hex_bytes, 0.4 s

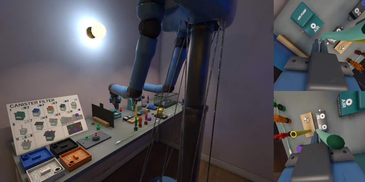R -26 376 1246, -29 89 -35, -74 2 67, 11. L -175 364 1179, 8 89 44, 99 -2 -14, 10. Base. Camera 1294, 0 17 99, 100 -3 0

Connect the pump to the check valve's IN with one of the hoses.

9D9904A6579CA1A859FFFA126A8A028ABA1D722FF0800800800
